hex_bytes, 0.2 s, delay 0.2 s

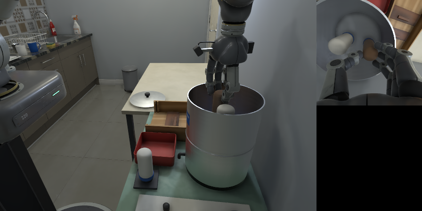R 192 268 557, 0 100 6, -6 -6 100, 42, tips 0 -30 176, 30 21 176, 0 35 179, -30 21 176. Base. Camera 547, -2 49 87, 100 4 0

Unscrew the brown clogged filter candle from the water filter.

7ED80580A7FE86B310D39800800800800800800800800800800800800800800800
